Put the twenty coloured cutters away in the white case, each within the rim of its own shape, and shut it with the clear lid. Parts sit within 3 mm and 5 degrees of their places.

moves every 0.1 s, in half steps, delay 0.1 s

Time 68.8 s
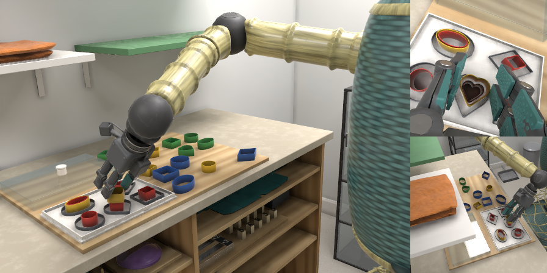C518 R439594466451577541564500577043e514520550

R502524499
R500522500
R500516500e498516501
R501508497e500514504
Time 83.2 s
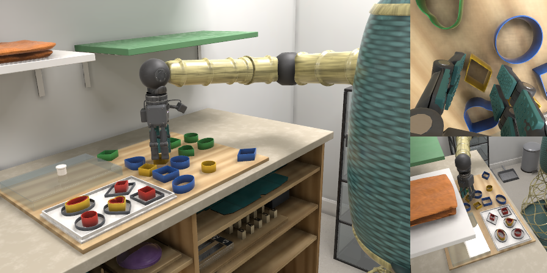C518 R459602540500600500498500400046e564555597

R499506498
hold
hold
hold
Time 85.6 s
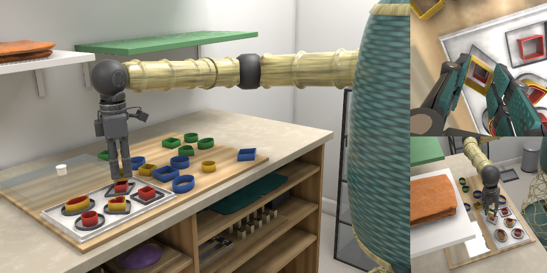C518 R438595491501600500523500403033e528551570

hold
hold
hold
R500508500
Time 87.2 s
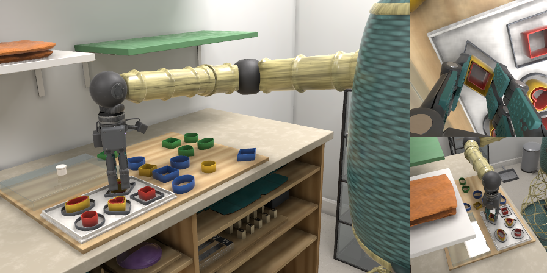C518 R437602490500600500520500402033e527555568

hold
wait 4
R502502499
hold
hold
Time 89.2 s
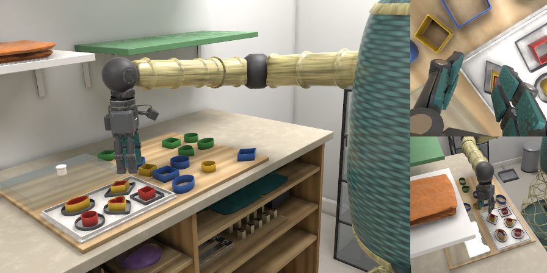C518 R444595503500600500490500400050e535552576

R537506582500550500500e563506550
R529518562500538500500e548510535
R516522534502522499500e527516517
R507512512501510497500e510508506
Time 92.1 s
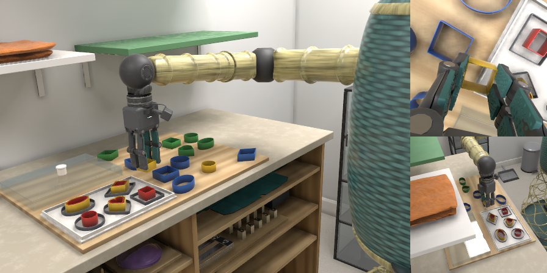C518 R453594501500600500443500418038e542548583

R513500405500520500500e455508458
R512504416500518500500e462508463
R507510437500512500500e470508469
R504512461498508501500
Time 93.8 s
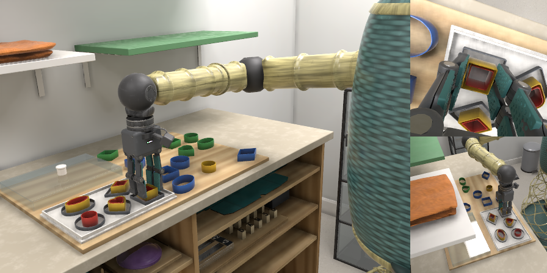C518 R456602479500600500432500427038e531554572

hold
hold
R500500500500500500515
hold
hold
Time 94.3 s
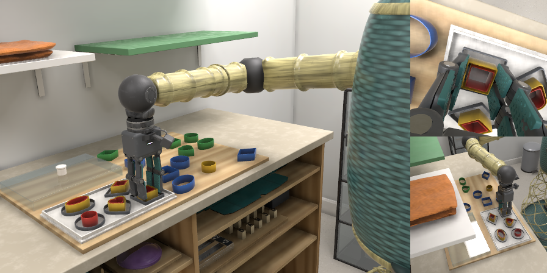C518 R456603479500600500432500427039e531554572

hold
R502496499
R502476499
R502458504
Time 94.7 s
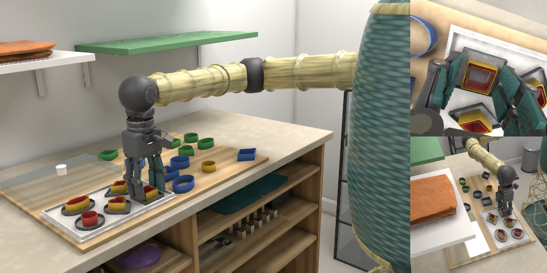C518 R456603479500600500432500427053e531554572

R516462517500492500500e513480516
R532478535500480500500e534496534
R550490559500470500500e554496550
R566498572500464500500e572496562
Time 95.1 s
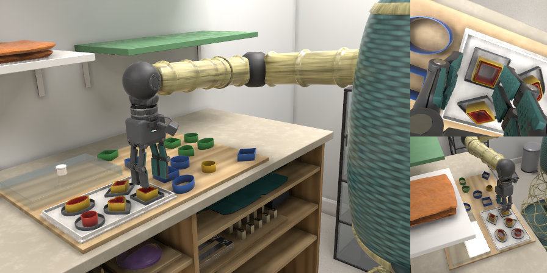C518 R459596483499600500437500423053e535550576

R570500576499460498500e583498567
R571500578501460497500e586498563
R569500579501460497500e588500557
R571500578501460497500e594498556
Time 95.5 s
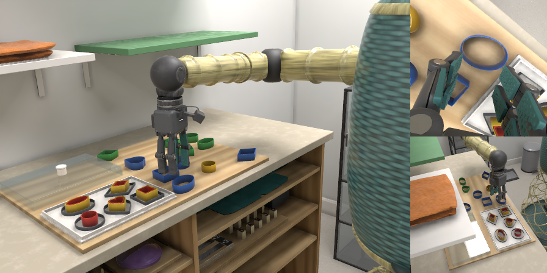C518 R474595499499600500461500408053e552550590

R571500578499460498500e599494554
R567502575500462500500e598494547
R552512558502470499500e577504534
R537522539501478497500
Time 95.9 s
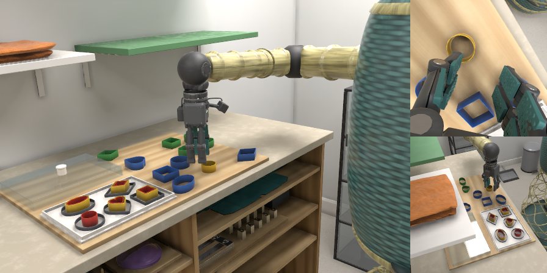C518 R489595516499600500490500401053e573549601

R519518519501488497500
hold
hold
hold
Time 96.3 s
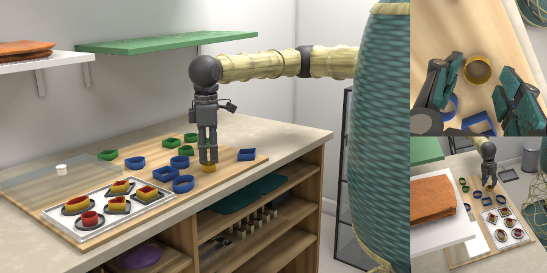C518 R494598521500600500500500400053e580550604

R498514501
R499526503
R498528501
R499522498e502516499
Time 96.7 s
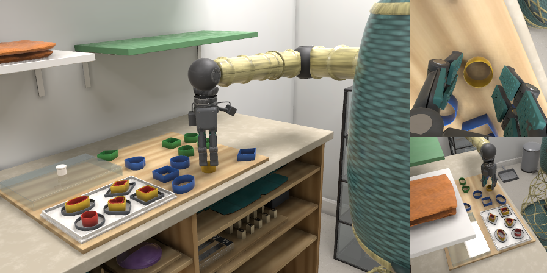C518 R494601522500600500500500400053e580551604

R499512498
hold
R500500500
hold
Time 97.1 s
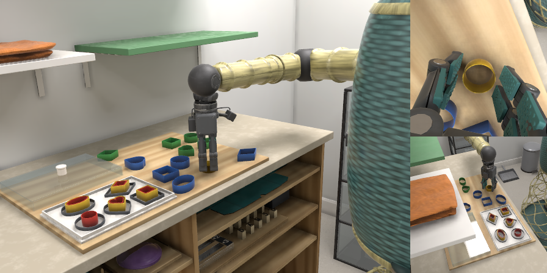C518 R494604522500600500500500400053e580553604

R500500500500500500485
hold
hold
hold
R501494497
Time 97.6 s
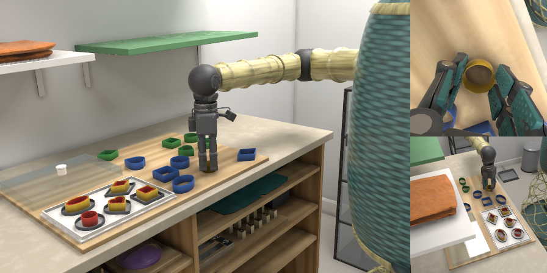C518 R494605522500600500500500400041e581553604

R499472498500500500496
R496452497e494476501
R482450480e470482491
R465462460e444486480
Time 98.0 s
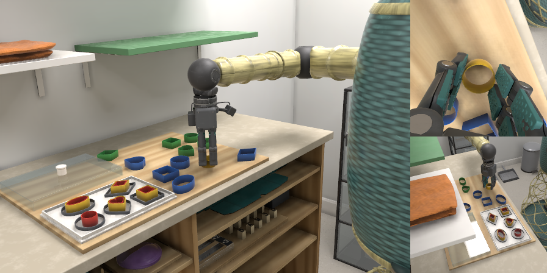C518 R494599521500600500500500400041e580550604

R444480437e416490466
R429494422e399502452
R425500415e398506446
R425500415e399502438
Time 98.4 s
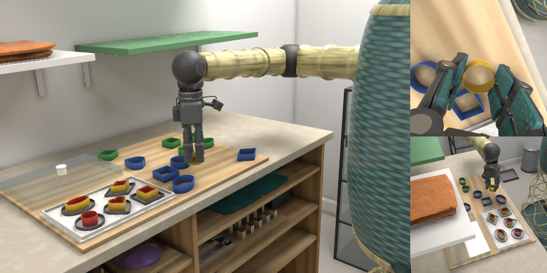C518 R483594509501600500500500400041e563548597

R425500415e405500437
R426500417e410500433
R425500415e416502432
R423502416e417498426
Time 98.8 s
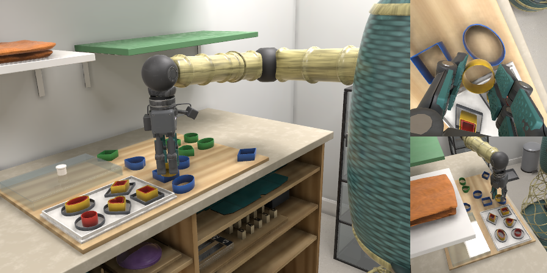C518 R466594491501600500500500400041e542548583

R423502416e424498425
R426500417e425496420
R425500415e431498419
R423500416e433496413
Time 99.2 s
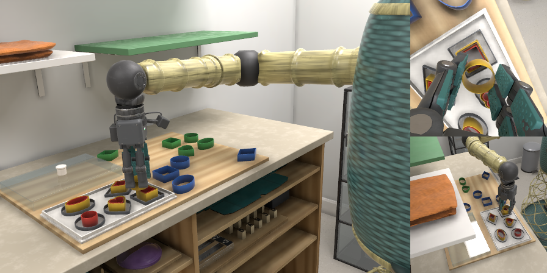C518 R450594473501600500500500400041e524548566

R423500416e439494412
R428502421e447500415
R442504438e460500430
R461512457e474504451
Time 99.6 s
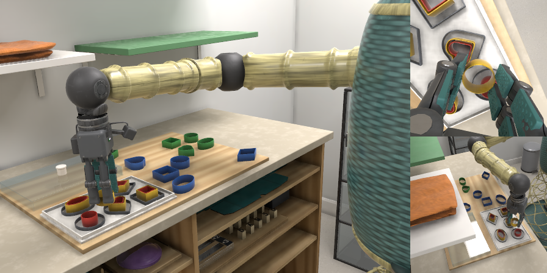C518 R434594455501600500500500400041e511547546

R480508479
hold
R498500501
hold
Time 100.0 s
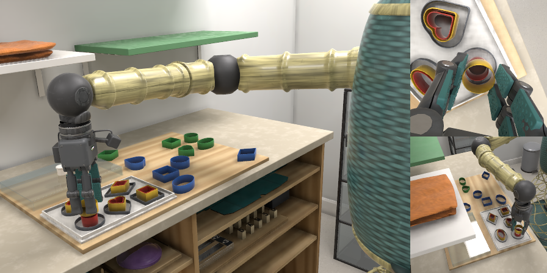C518 R429596449501600500500500400041e507547539

hold
R501504502
R500506504
R499512503
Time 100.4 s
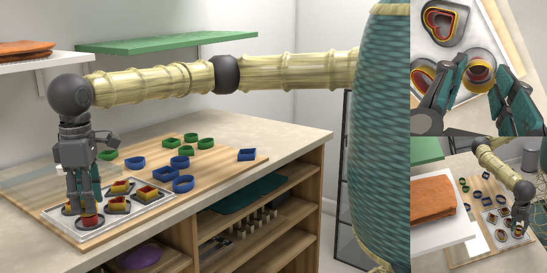C518 R428596449500600500500500400041e507547540

R498518501
R500524500
R500524500e503518501
R500520500
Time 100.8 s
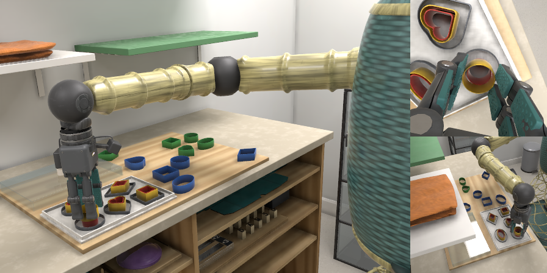C518 R428600450500600500500500400041e507549540

R499514498
R499506498
hold
hold
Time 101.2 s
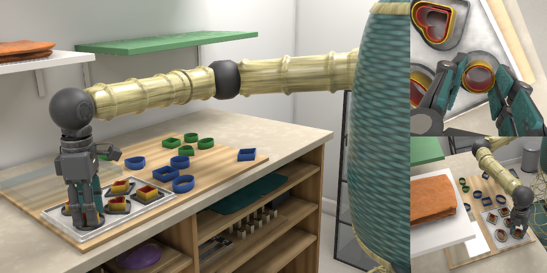C518 R428603450500600500500500400041e507551539

R501500502500500500514
hold
R500500500
hold
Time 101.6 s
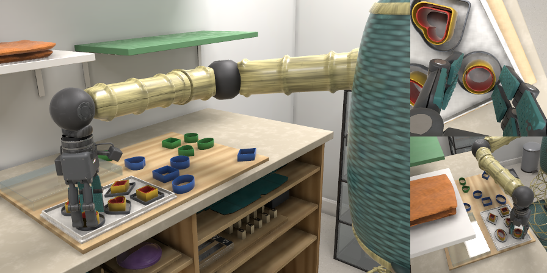C518 R428603450500600500500500400055e508551540

R500486500
R500464500e497484499
R506456511500498500500e504480512
R519470531500494500500e514486531
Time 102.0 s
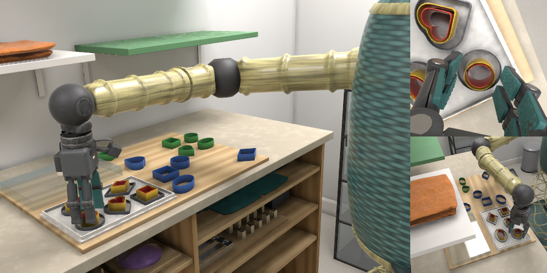C518 R428600450500600500500500400055e507549540

R531484558500488500500e530494556
R541494580500484500500e545502576
R546498591500482500500e554504584
R549500592499480498500e558504582
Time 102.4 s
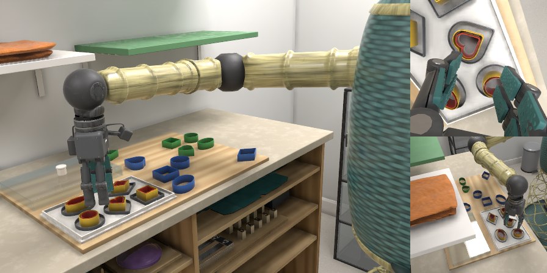C518 R434595461500600500508500400055e513547551

R548502594501480497500e561500581
R548500594501480497500e564498577
R550500593499482498500e566502573
R548500594500482500500e570496571
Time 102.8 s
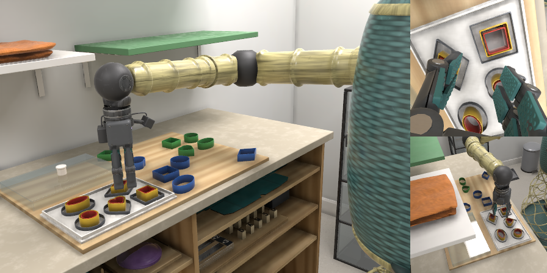C518 R445595482500600500523500403055e527548569

R548500594502480499500e573498568
R547498593501480497500e572498562
R547500593499482498500e579496562
R548500594499482498500e578498556
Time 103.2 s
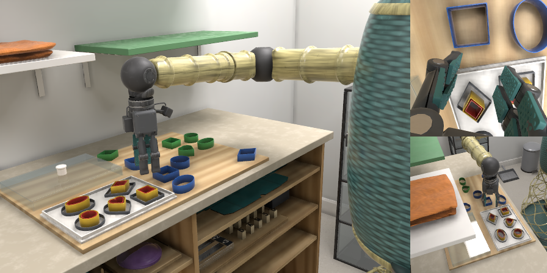C518 R455595502500600500536500407055e543548584

R550500593502480499500e580502552
R547500593502480499500e581496550
R547500593500482500500e584496546
R548498594499482498500e587494544
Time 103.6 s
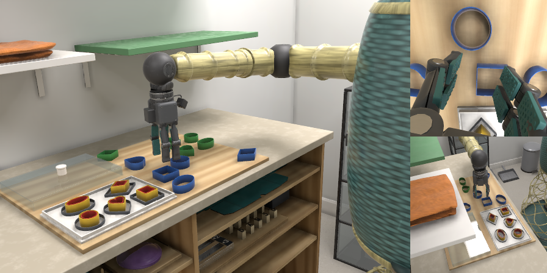C518 R466595522500600500550500413055e561547596

R550498593500480500500e583492537
R549500592502480499500e584496534
R547500593502482499500e581496529
R547500593500482500500e585496527
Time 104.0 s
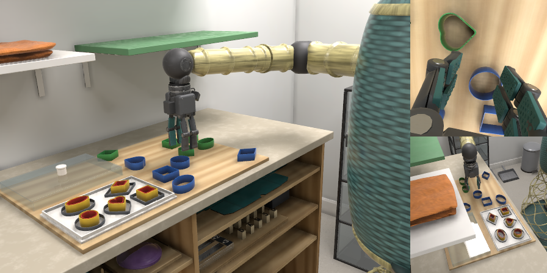C518 R477595543500600500562500421055e580546604

R547500593500480500500e582498522
R548500594501480497500e581494520
R542506582502484499500e569494515
R531518558500488500500e552508508
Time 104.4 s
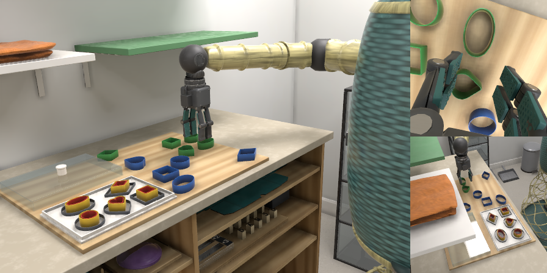C518 R487595563500600500573500431055e598545609

R519518535
R508512514502498499500
hold
R499498498
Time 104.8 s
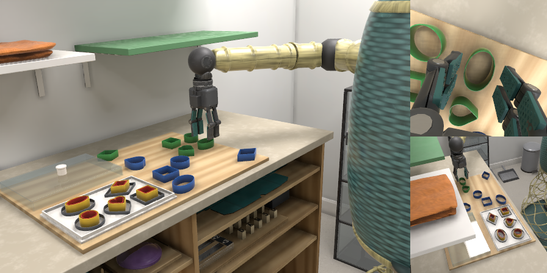C518 R492599572500600500576500435055e605546611

hold
hold
hold
R498498496
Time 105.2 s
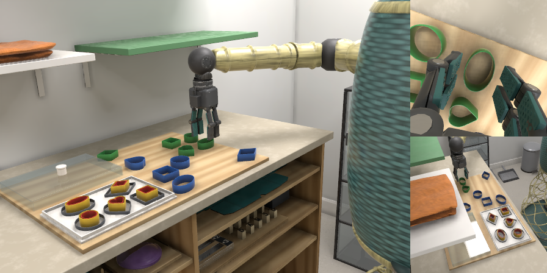C518 R492598572500600500576500435055e605546611

hold
hold
hold
R502514499
R501526497500502500500
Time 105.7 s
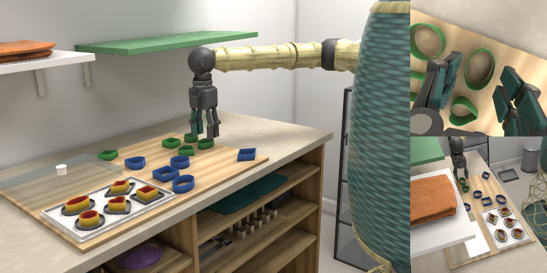C518 R492598572500600500576500435055e605546611

R499528498
R499522498
hold
R500502500
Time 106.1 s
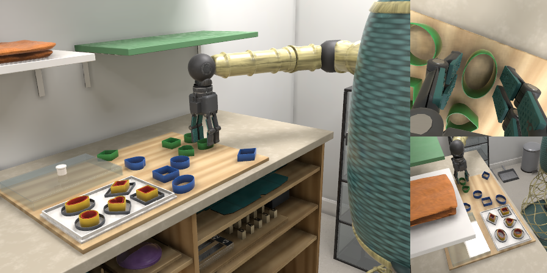C518 R492604572500600500576500435055e605547610

hold
hold
R499498498500500500485
hold
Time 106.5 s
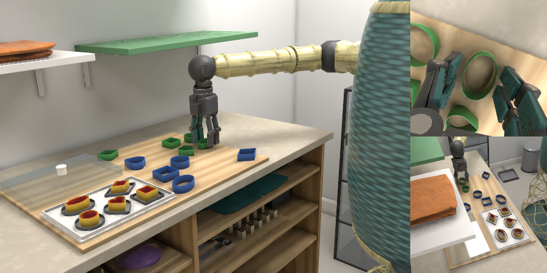C518 R492604572500600500576500435055e605547610

hold
hold
R500496500
R500474500500500500495e500500500
R498452496
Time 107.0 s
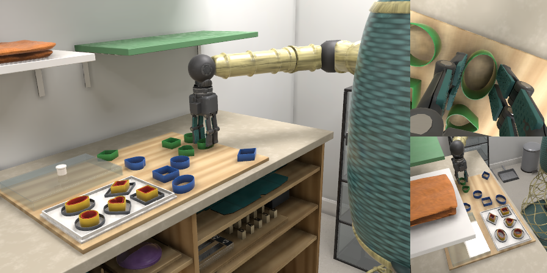C518 R492603572500600500576500435043e605547610

R486448478
R469462455
R452480432e433496488
R442494418500502500500e414508480
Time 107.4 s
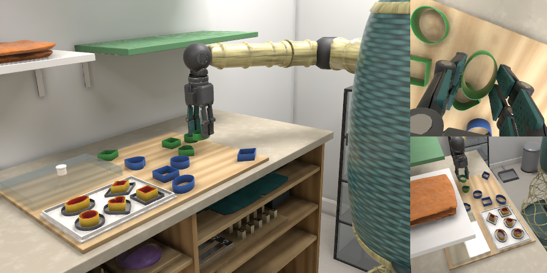C518 R487594566500600500576500435043e600544610

R437500411e407510475
R437498411e411500473
R438502410e411504469
R437500411e410504464
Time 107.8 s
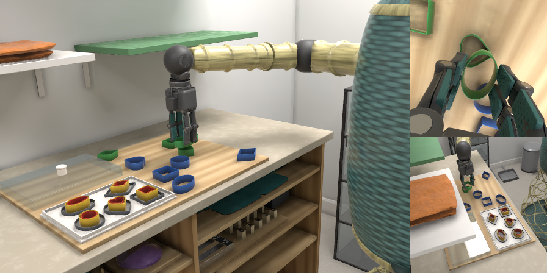C518 R474594547500600500575500434043e581545605

R437500411500502500500e410504460
R438500410e410504455
R438498410e414498453
R437500411e416500450
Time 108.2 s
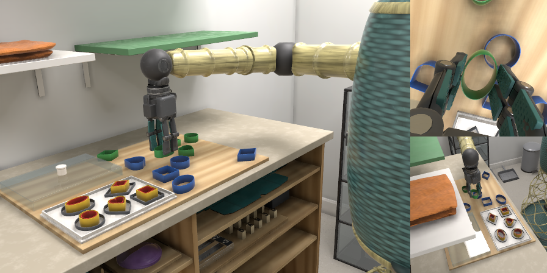C518 R460594528501600500575500433043e561546596

R436498410e415500443
R437498411499502503500e421502442
R438498410e420500436
R439500412e424496434
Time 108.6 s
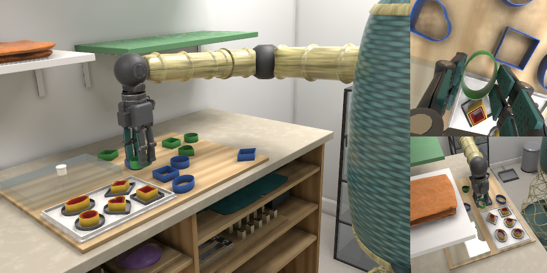C518 R446594509500600500574500433043e543546584

R438500413e426496430
R438500413e429498427
R437500411500502500500e430502420
R438500410e432500416
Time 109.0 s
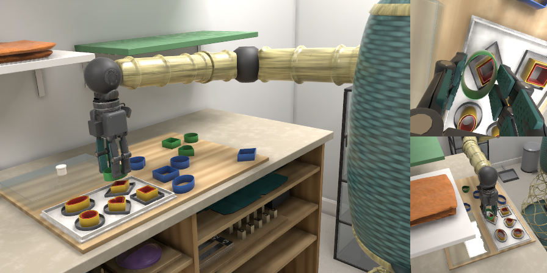C518 R433594490501600500574499433043e527545569

R438500410e439498417
R441500416e444496417
R452504432e460498433
R467508454e472502452
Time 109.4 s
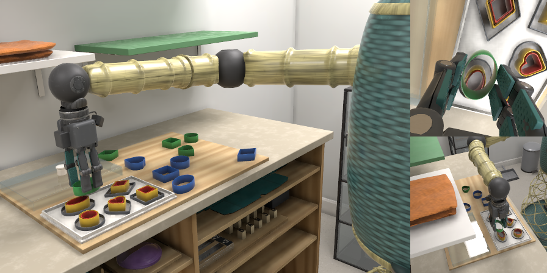C518 R420594471501600500573499432043e513545550

R484508479499502503500
hold
R500498500
R500500500
